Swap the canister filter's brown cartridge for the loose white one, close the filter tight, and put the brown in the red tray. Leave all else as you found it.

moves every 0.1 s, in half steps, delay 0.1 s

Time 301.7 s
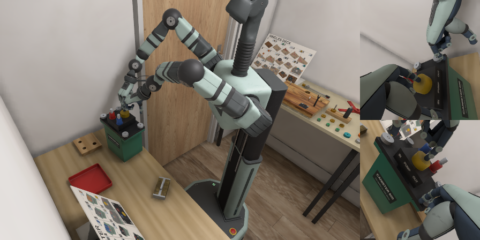C540 R442690500500600500446500416044t513500605i512576606m506537562r492534555e496590531 L453679472495600501600505492045t512500605i513421606m506463562r491466555e515597422

R469502482i500504499 Li501513500
R463502499
R465502518i499504499
R473502534i497501500
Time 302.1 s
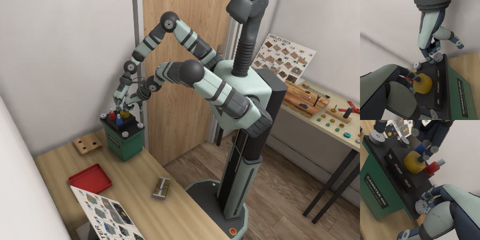C540 R436690497500600500447500415046t512500605i515580605m506537562r492534555e494592528 L453679472495600502600505492045t512500605i513421605m506463562r491466555e515597422

R494500542i497498500
R515500539i498495501
R531500522i499493501
R540500506i501492502
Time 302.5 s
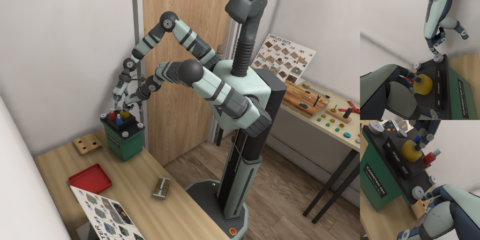C540 R436690504500600500446500416048t513500605i510584604m506537562r492534555e494593532 L453679472495600502600505492045t512500605i512422605m506463562r491466555e515597422

R537502483i503493501 Li502512502
R525502465i503497501
R503500462i501501500
R484500465i501503500
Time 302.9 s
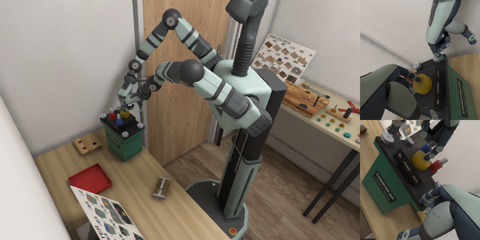C540 R442690500500600500446500416043t513500605i512575606m506537562r492534555e496590531 L454679472495600501600505492046t512500605i512420605m506463562r491466555e515597422

R465502475
R454502484i500504499
R467502494i498505499
Ri499502500 Li502514501
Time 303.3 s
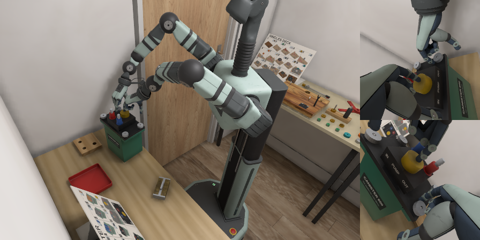C540 R435690495500600500447500415045t512500605i513578605m506537562r492534555e493593527 L453679472495600502600505492045t512500605i512421605m506463562r491466555e515597422

R500500500i499500500
Ri500499500
Ri500499500
hold
R497500512
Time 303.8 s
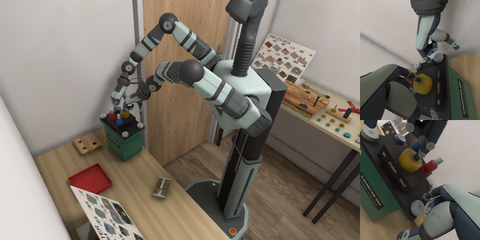C540 R434690495500600500447500416045t513500605i512579605m506537562r492534555e492593527 L453679472495600502600505492045t512500605i513422605m506463562r491466555e515597422

R494500532
R498500541
R511500540
R523502531i500495501
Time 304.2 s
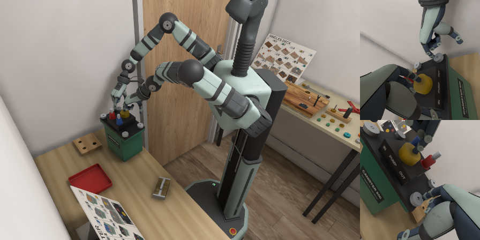C540 R434690500500600500447500416047t513500605i512583605m506537562r492534555e493594530 L453679472495600502600505492045t512500605i513422605m506463562r491466555e515597422

R538502514i501493501
R541500492i502493501 Li501512501
R532500471i503496501
R512500462i501500500 Li502512501
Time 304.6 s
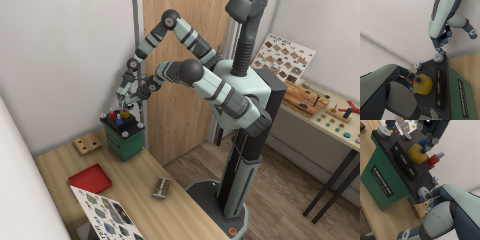C540 R440691504500600500446500416044t513500605i512577605m506537562r492534555e496591532 L453679472495600501600505493045t512500605i512422605m506463562r491466555e515597422

R491502461i500502500
R476502473
R466500489
R463500507i499503500
